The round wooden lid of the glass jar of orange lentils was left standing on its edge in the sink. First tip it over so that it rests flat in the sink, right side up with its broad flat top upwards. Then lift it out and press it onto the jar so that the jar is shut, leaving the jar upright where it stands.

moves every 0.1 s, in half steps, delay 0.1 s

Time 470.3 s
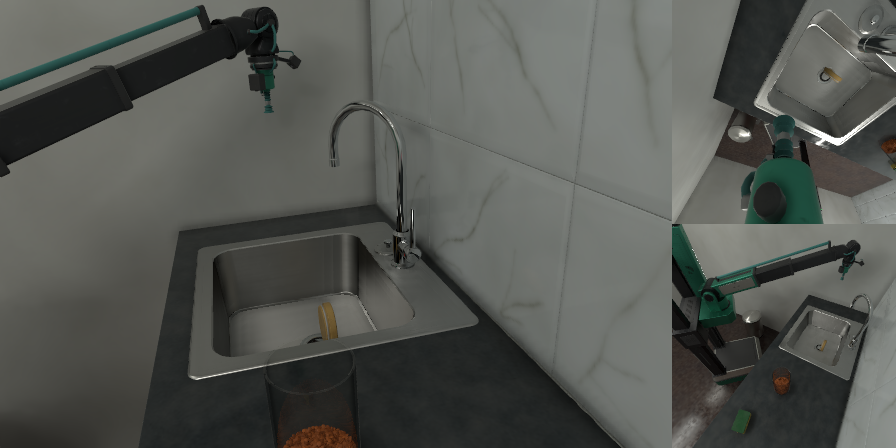C522 R464541541500600500585500447040e447499524

hold
R502506491
R508518480
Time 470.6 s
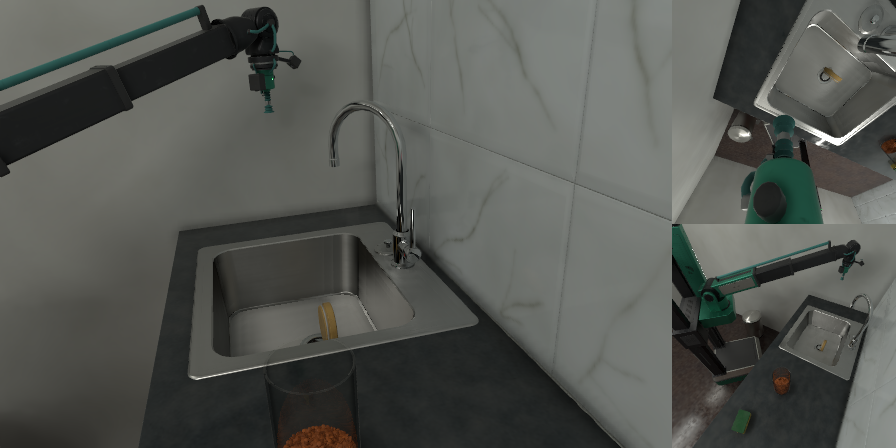C522 R464541541500600500585500447040e447499524

R515536460
R523554442
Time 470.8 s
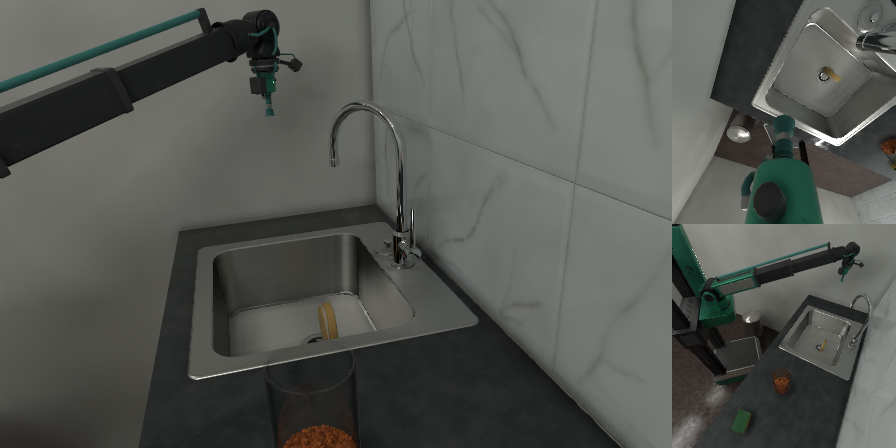C522 R465543538500600500585500447040e447501522

R530566427
R532572421
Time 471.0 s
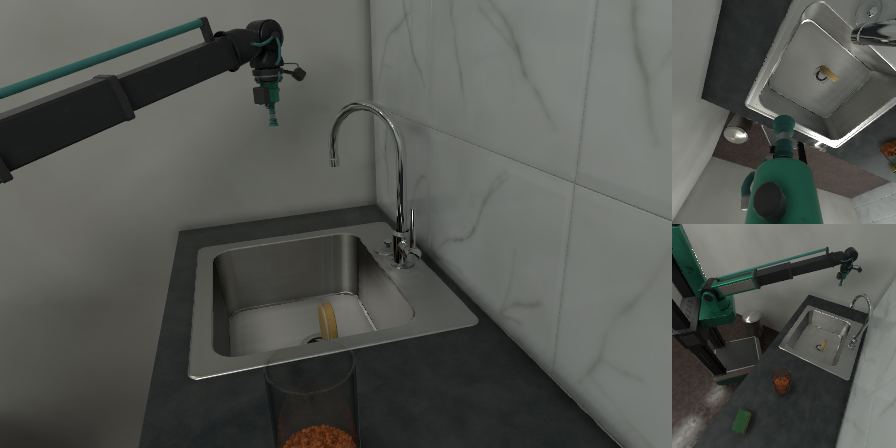C522 R467550532500600500585500447040e449506517

R532572424
R534576425
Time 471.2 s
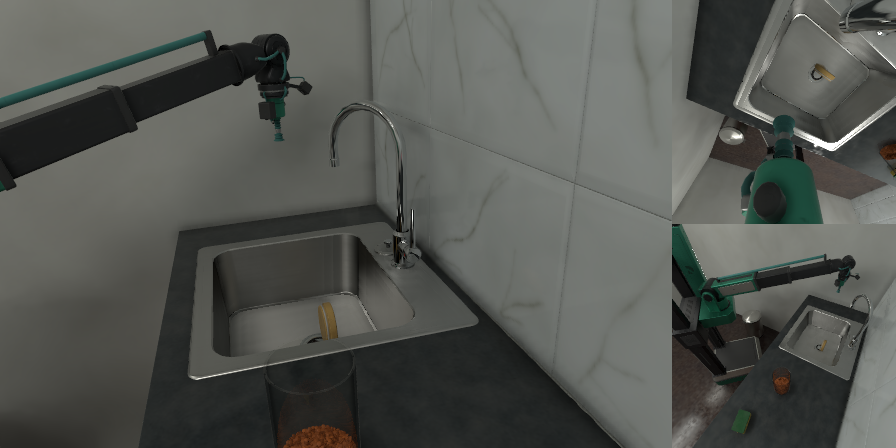C522 R471557524500600500585500447040e451512509

R535580426
R536582432
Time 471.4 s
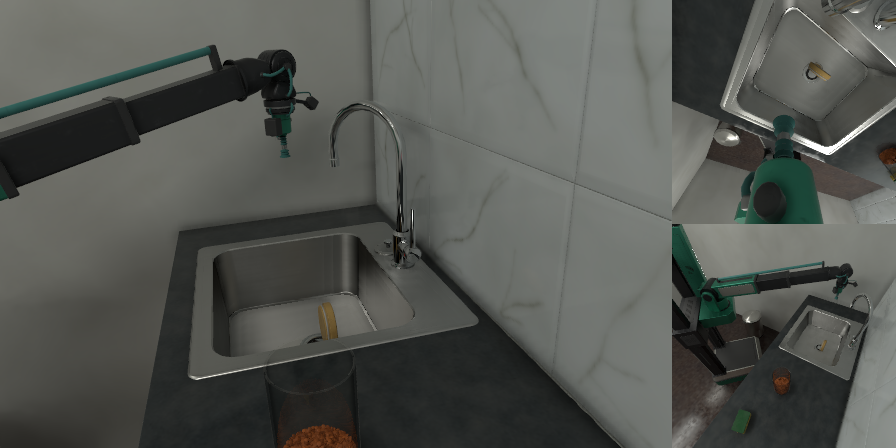C522 R474565516500600500585500447040e454519502

R537584439
R539588443
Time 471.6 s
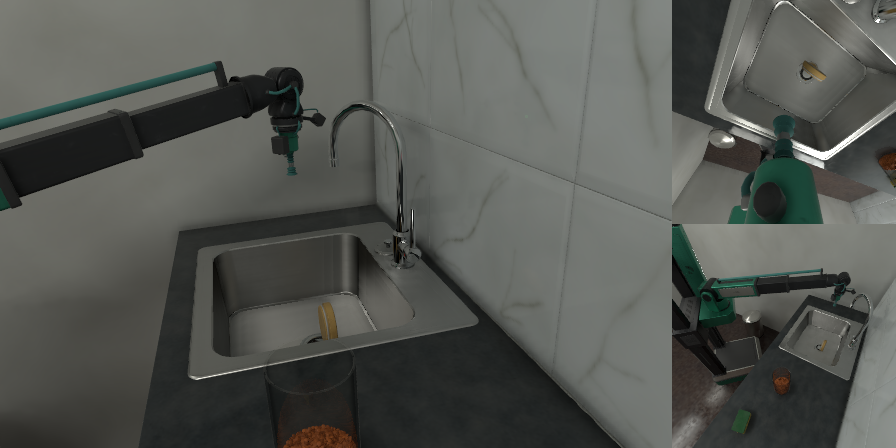C522 R477571511500600500585500447040e457527496

R540592447
R539592452
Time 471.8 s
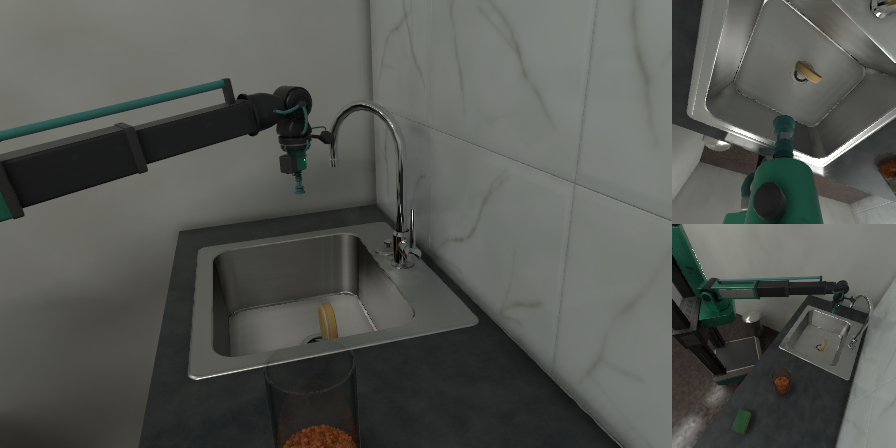C522 R482583503500600500585500447040e461535490

R541594459
R541596464
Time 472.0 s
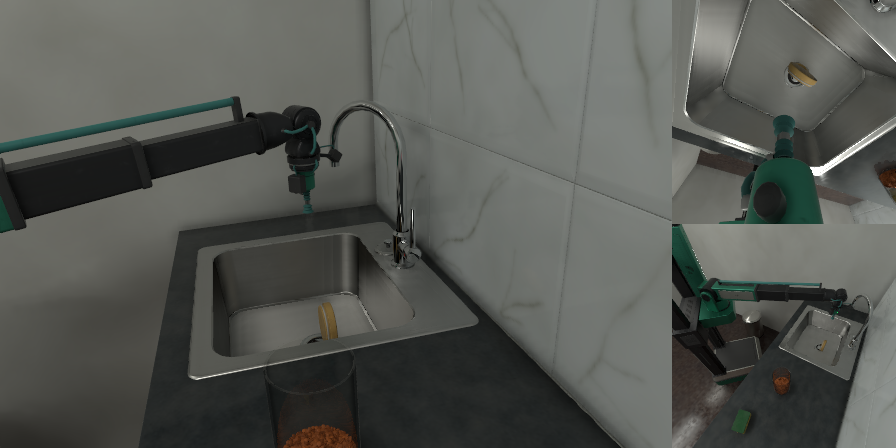C522 R485590500500600500585500447040e464543486

R541596470
R541598473
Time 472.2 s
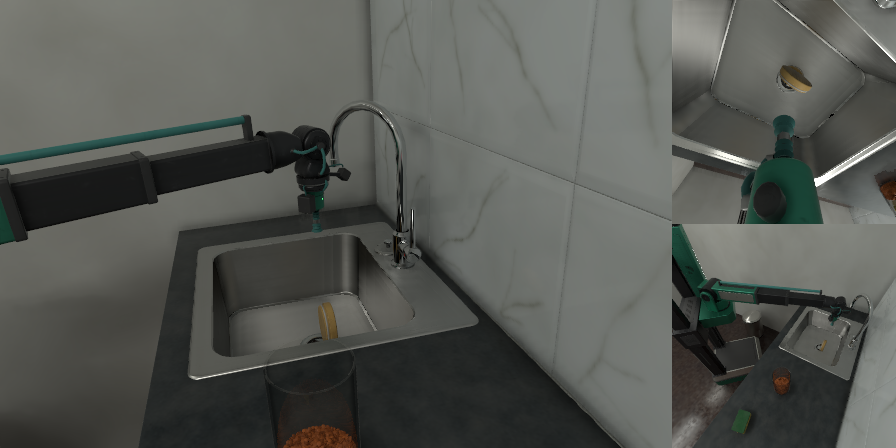C522 R490602495500600500585500447040e468552482

R541596476
R539592479
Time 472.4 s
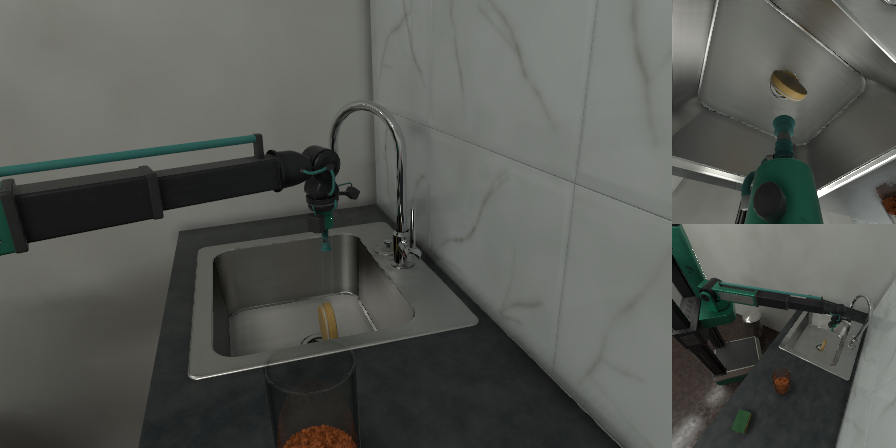C522 R495612492500600500585500447040e472561480

R530574482
R521550486
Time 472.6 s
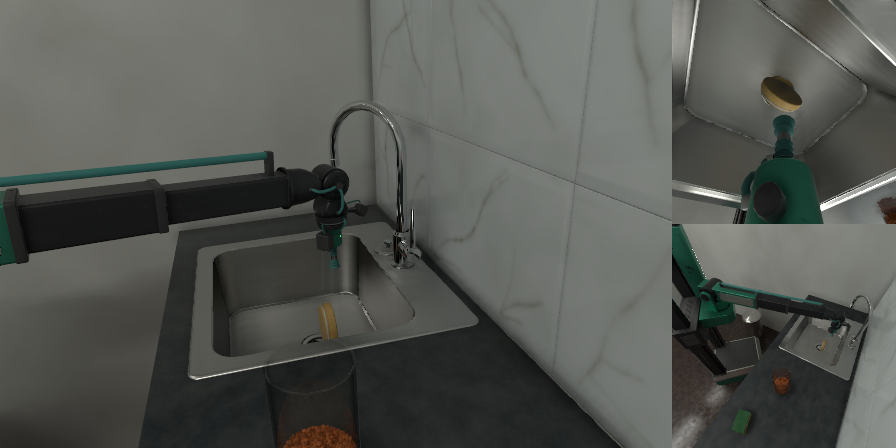C522 R498622490500600500585500447040e476569478

R511526494
R504512498
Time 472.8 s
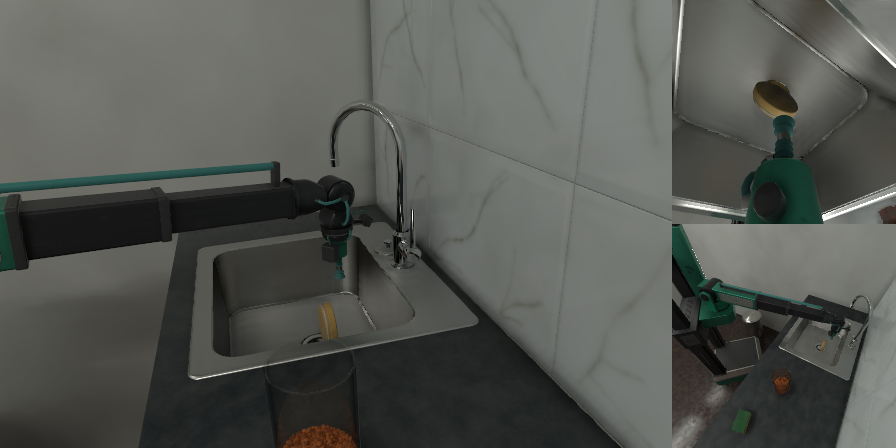C522 R500625489500600500585500447040e478575477

R503504500
hold
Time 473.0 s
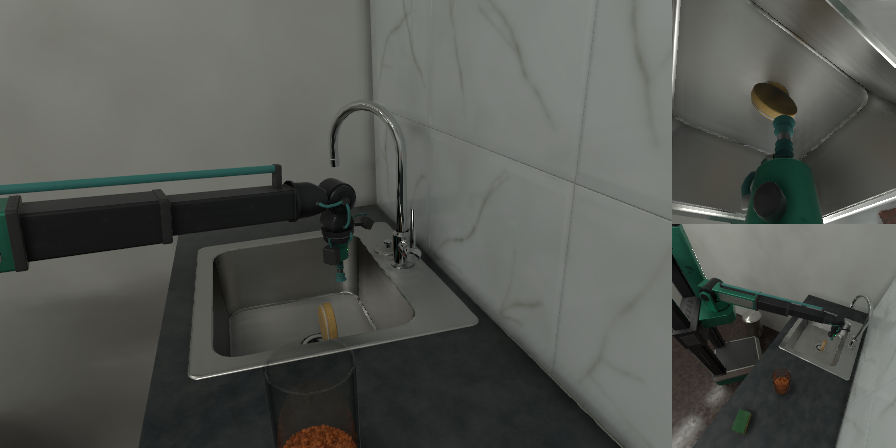C522 R501627489500600500585500447040e479576477

hold
R500502500
R500516500
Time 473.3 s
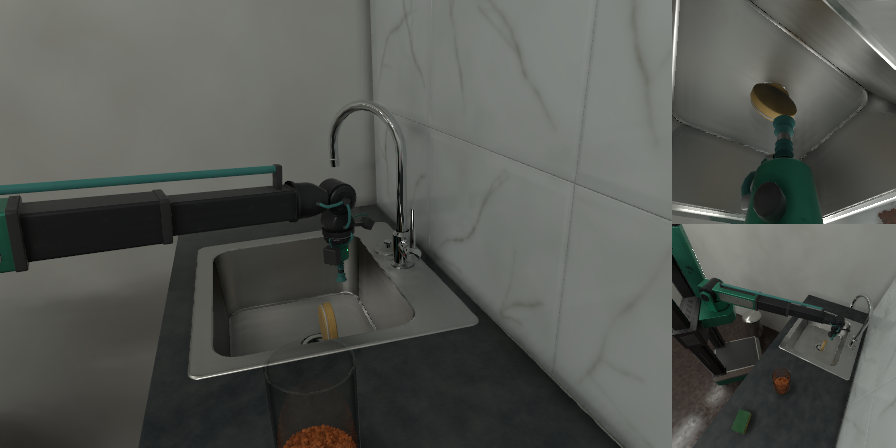C522 R501627489500600500585500447040e479576477

R500536500
R501560501
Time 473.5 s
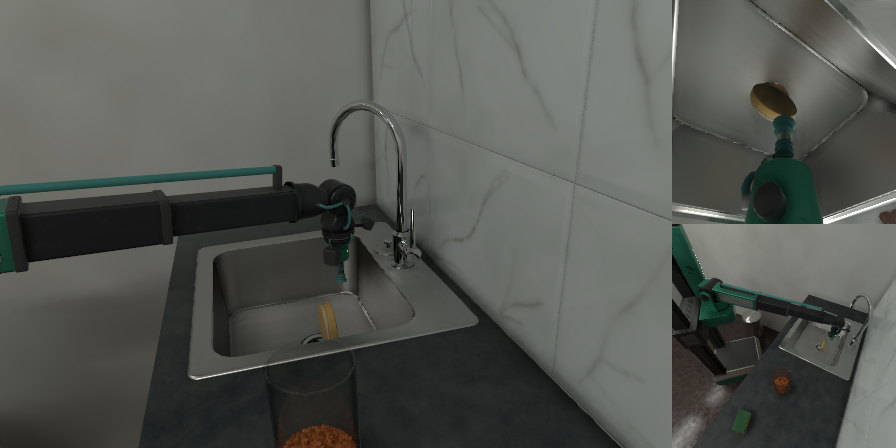C522 R501628489500600500585500447040e479577477

R500576500
R490576496
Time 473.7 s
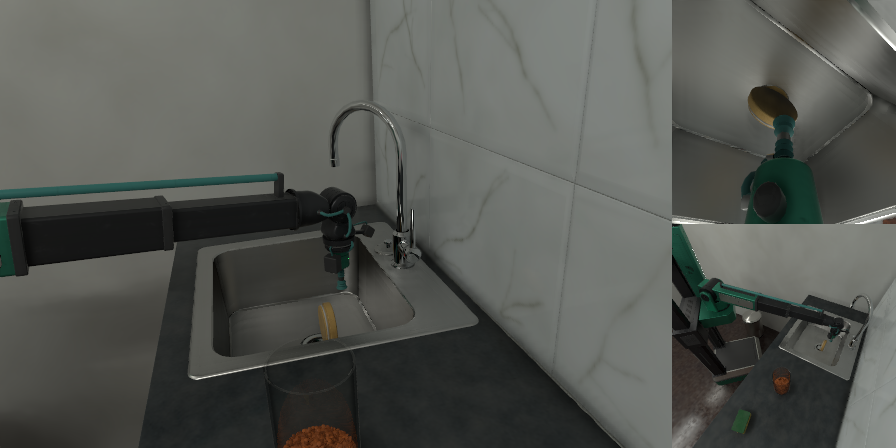C522 R501632489500600500585500447040e479582477

R476560494
R460536490
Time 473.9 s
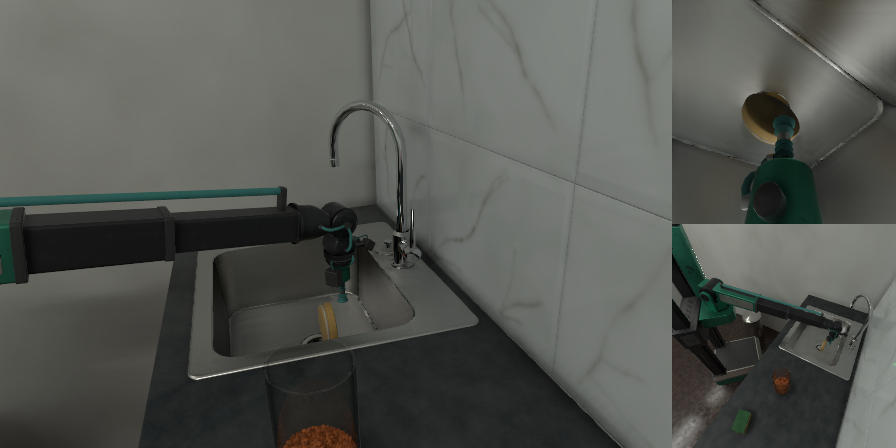C522 R500642489500600500585500447040e479589477

R450514489
R444500487
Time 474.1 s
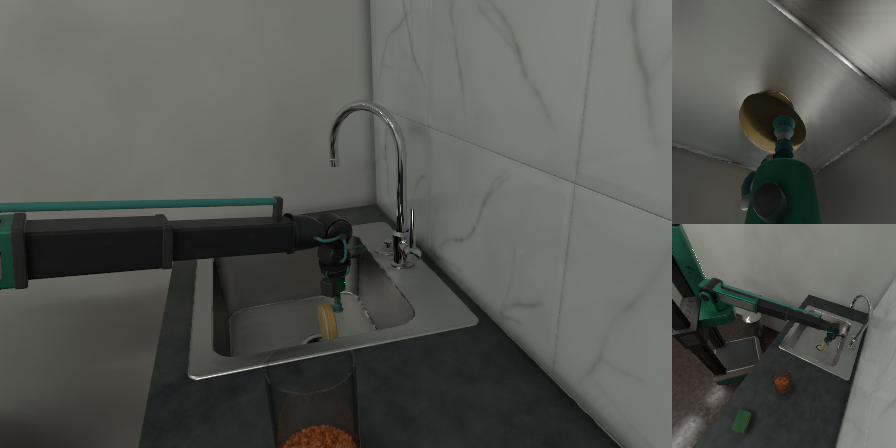C522 R497646488500600500585500447040e475593476

R444498487
R447498487
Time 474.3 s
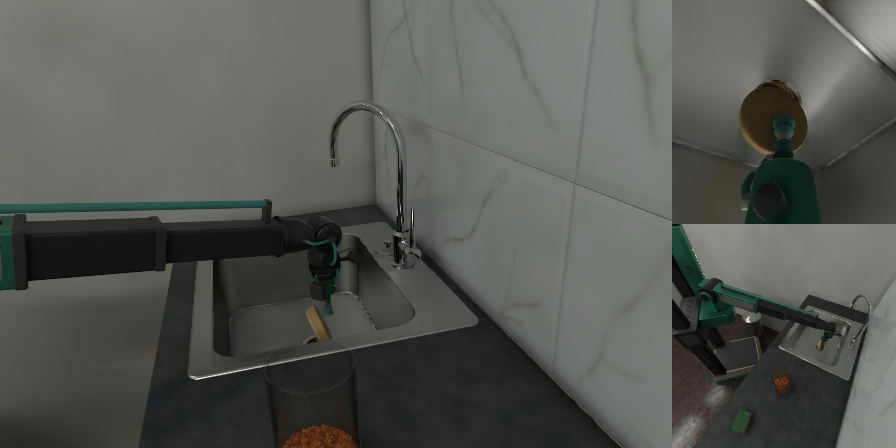C522 R491647486500600500585500447040e469593474

R447500487
R456500489
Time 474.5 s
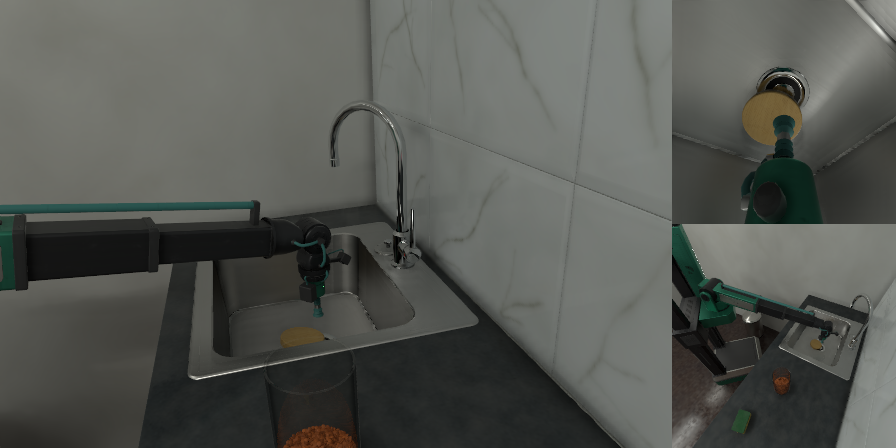C522 R485646485500600500585500447040e464593473

R466500493
R481500496
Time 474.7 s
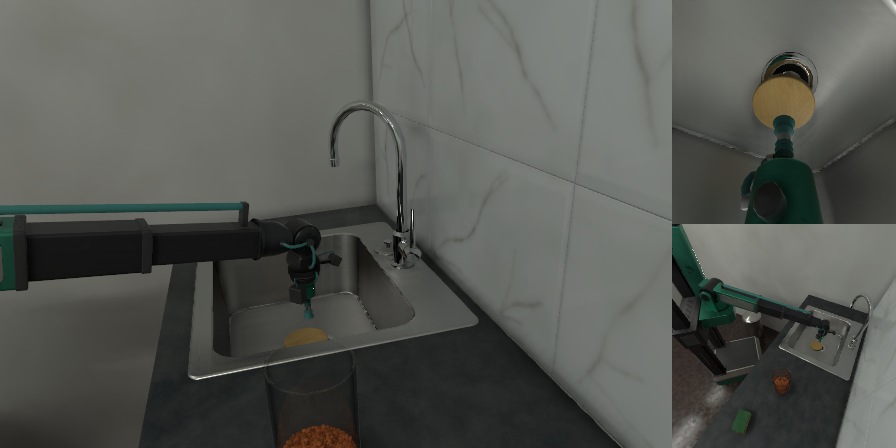C522 R480646484500600500585500447040e459593471

R490500499
hold
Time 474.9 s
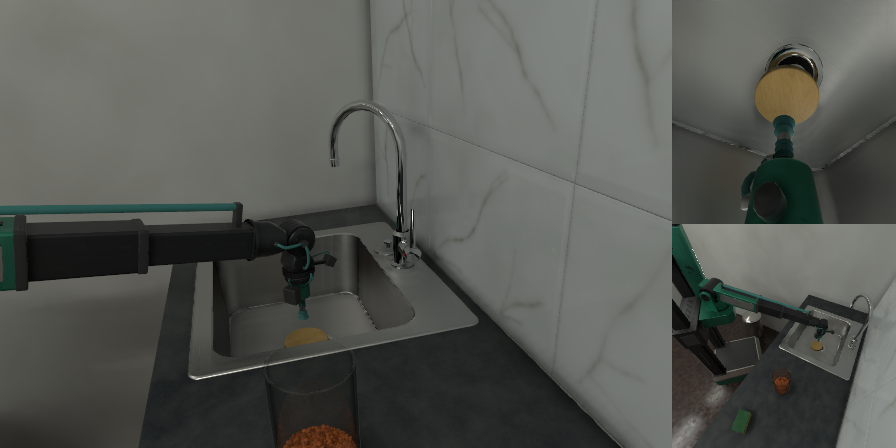C522 R478646483500600500585500447040e457593471

hold
hold
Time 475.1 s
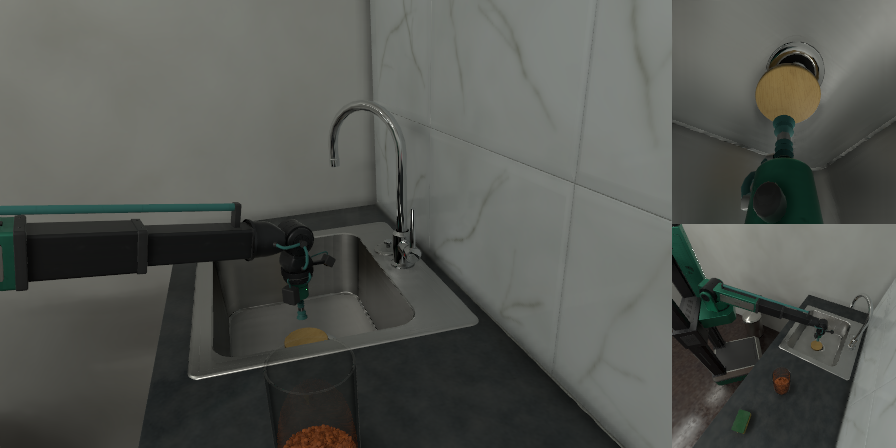C522 R478646483500600500585500447040e456593471

R501512499
R503528497500500500460
R507548495
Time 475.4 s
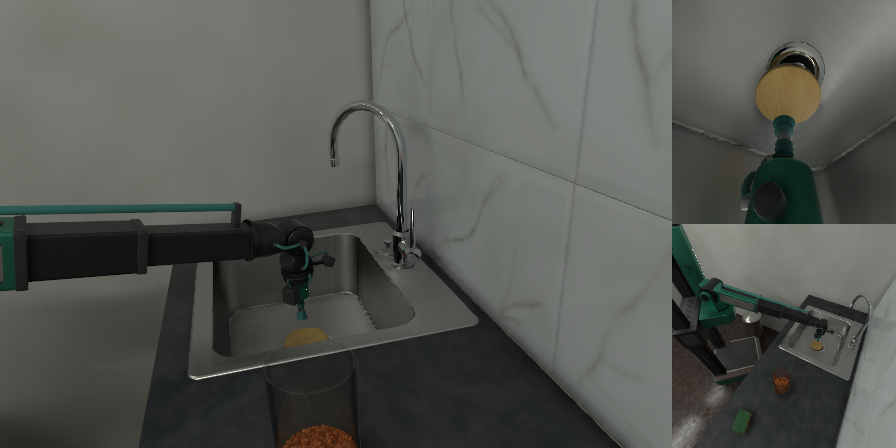C522 R478647483500600500585500447040e457593471

R508556497
R507550498
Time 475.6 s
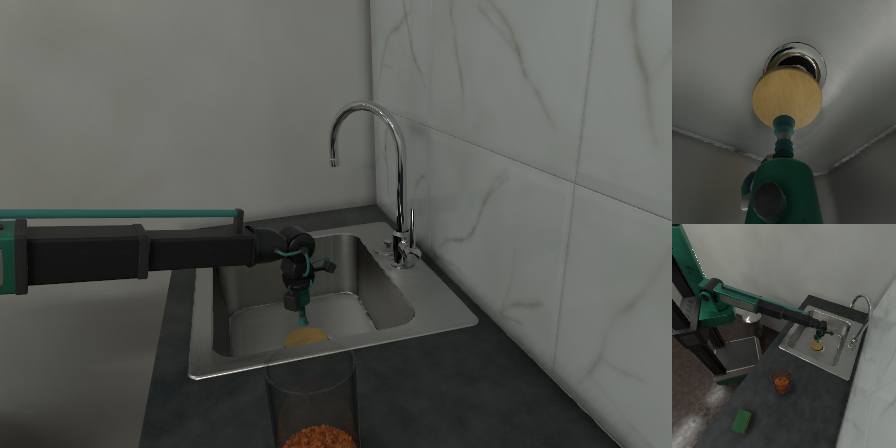C522 R478652483500600500585500447040e457597471

R501536499
R500524497
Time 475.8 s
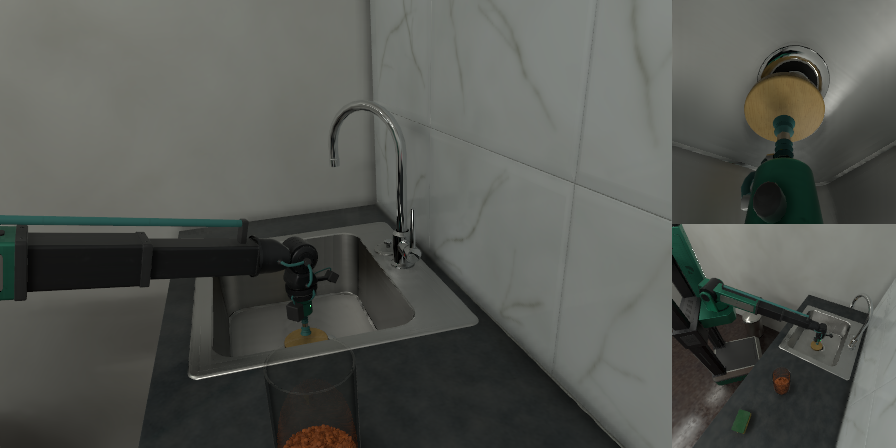C522 R479657483500600500585500447000e458602470

R500518500
R501510501
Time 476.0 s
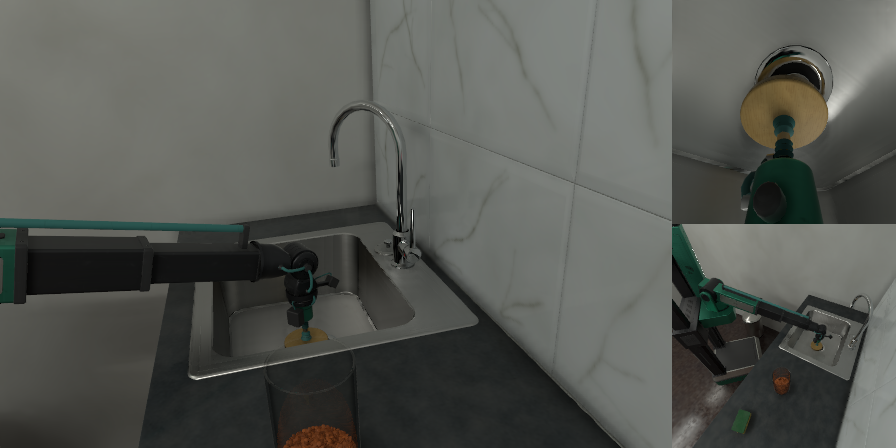C522 R479660482500600500585500447000e458605470

hold
hold
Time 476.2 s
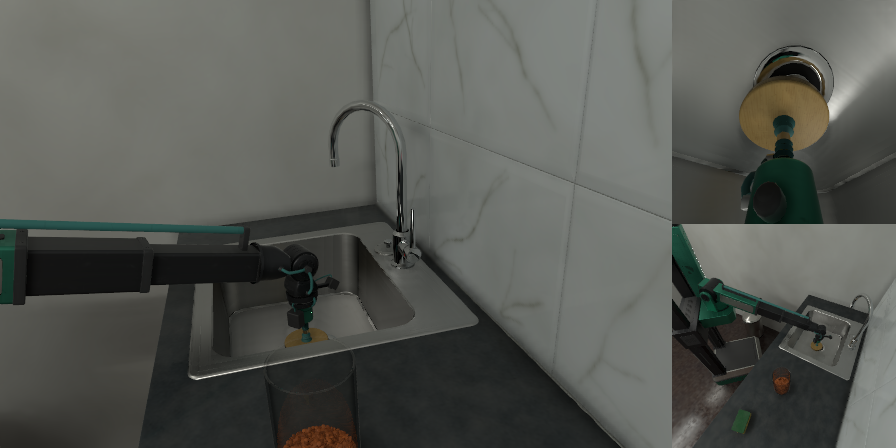C522 R479660482500600500585500447000e458605470

R500490500500502500500
R500470500
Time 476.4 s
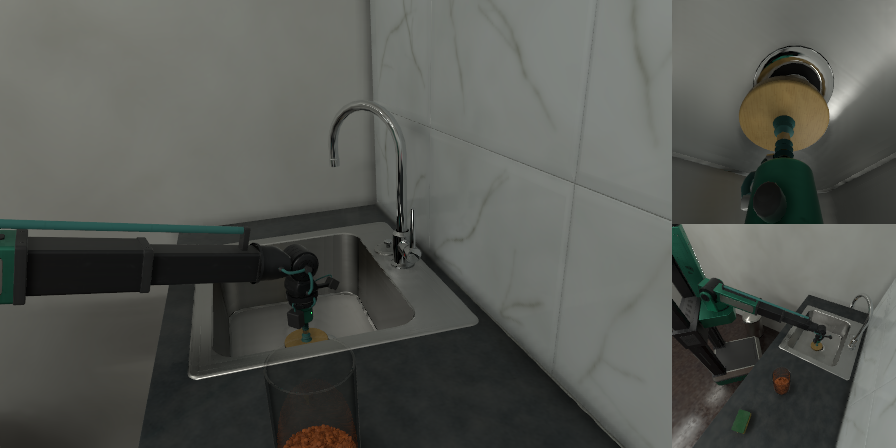C522 R479660482500600500585500447000e458605470

R500436500500504500500
R501408499
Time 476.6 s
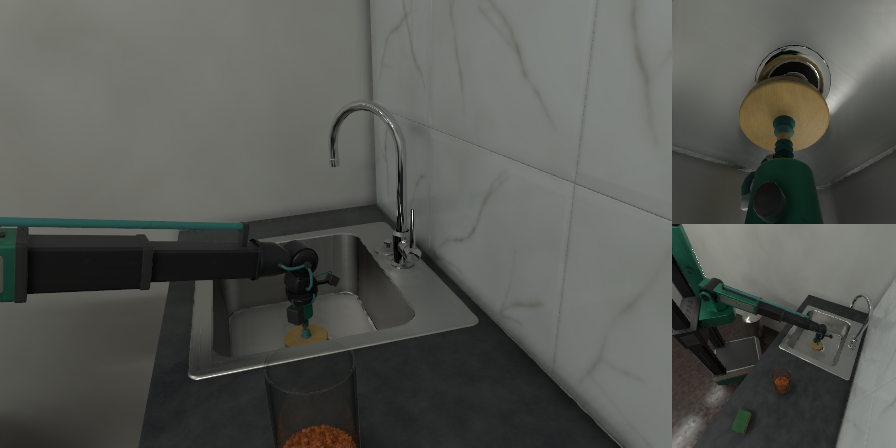C522 R479657482500600500584500446000e458603470

R500390494500504500500
R501386490500504500500
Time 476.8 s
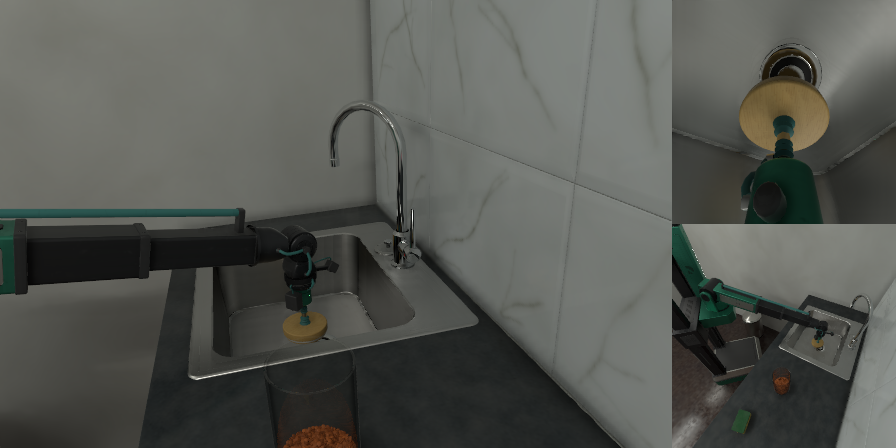C522 R479646482500600500584500445000e458596470

R502388483500506500500
R505386477500506500500
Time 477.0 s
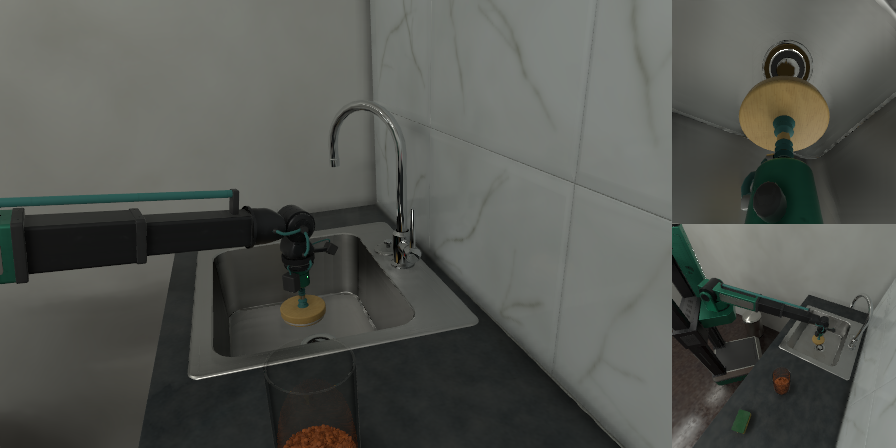C522 R479635481500600500583500444000e458585469

R503392470500506500500
R503394465500504500500
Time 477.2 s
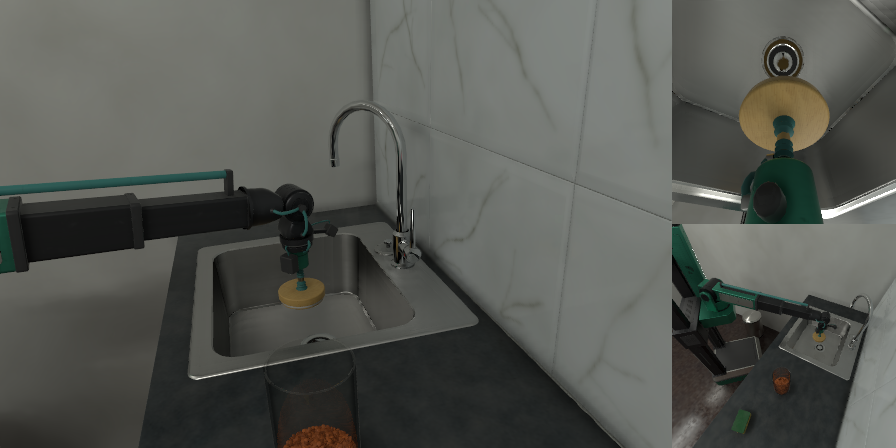C522 R480623478500600500581500442000e458575467

R505398456500504500500
R506402449500506500500
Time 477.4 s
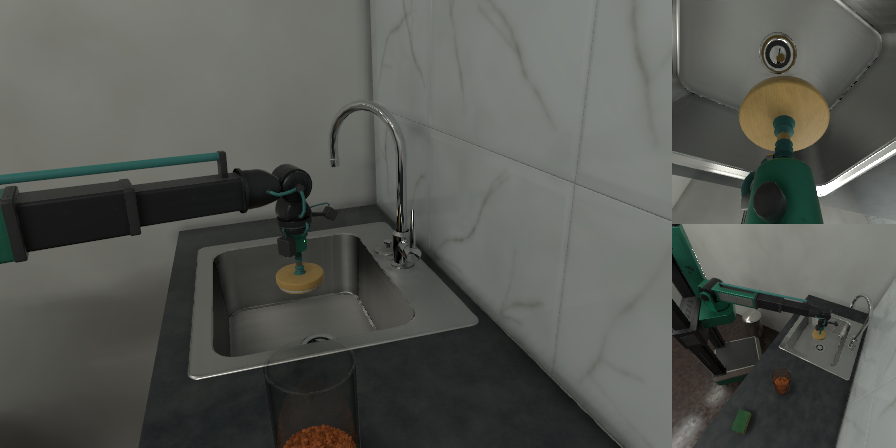C522 R480612475500600500581500441000e458565464

R509406440499508501500
R507410433499506501500
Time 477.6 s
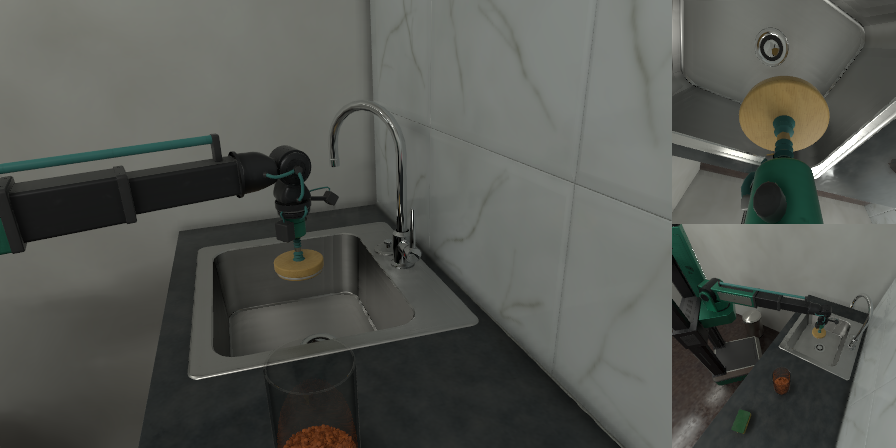C522 R481602469500600500579500439000e458556459

R510420425500506500500
R509426416500506500500
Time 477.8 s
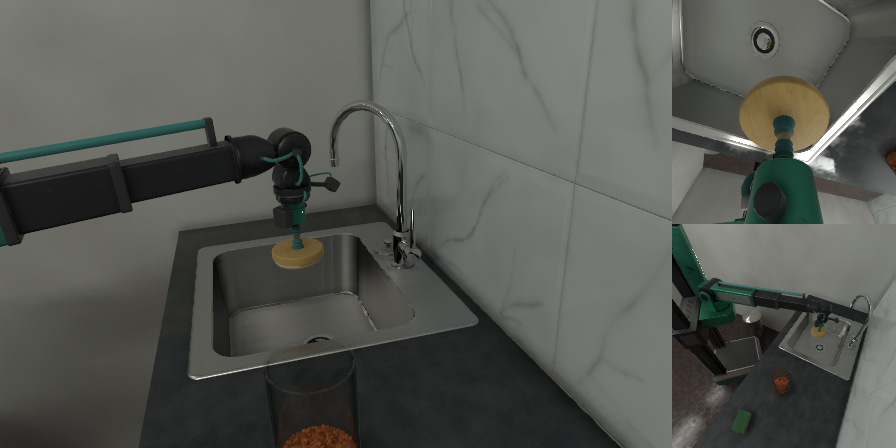C522 R481593462500600500578500437000e459548453

R512434410500506500500
R513438403500506500500
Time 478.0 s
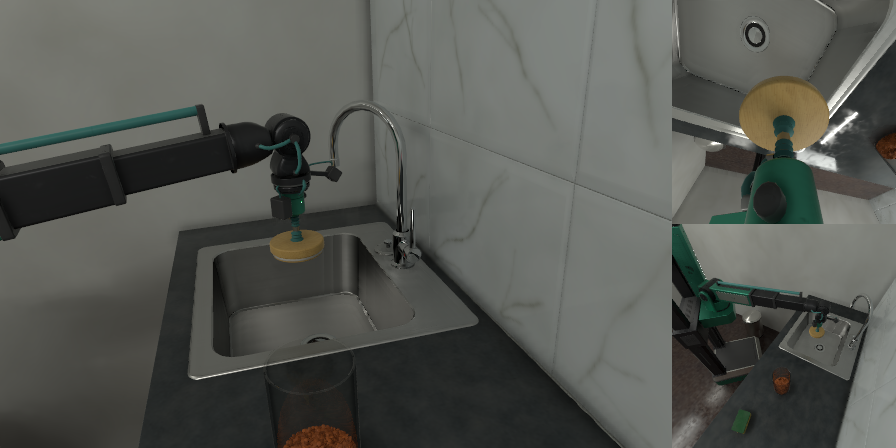C522 R483585453500600500576500435000e459541446

R513448400500506500500
R511454396499506499500
